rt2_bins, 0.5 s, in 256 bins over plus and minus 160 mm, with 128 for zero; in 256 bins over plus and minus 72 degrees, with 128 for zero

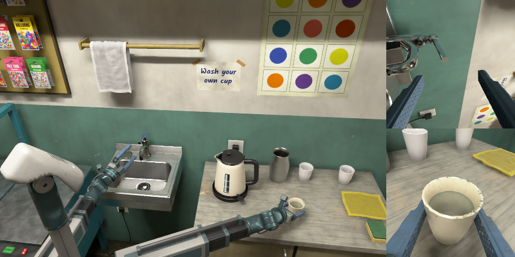R 235 -888 45, 45 -80 -39, -87 -49 0, 63. L 643 -174 193, 69 -69 23, -17 16 97, 80. Camera -656 -270 1130, 83 -14 -54, -19 -98 -3

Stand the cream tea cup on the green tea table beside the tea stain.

0 128 128 128 128 128 128 1 128 128 128 128 128 128 2
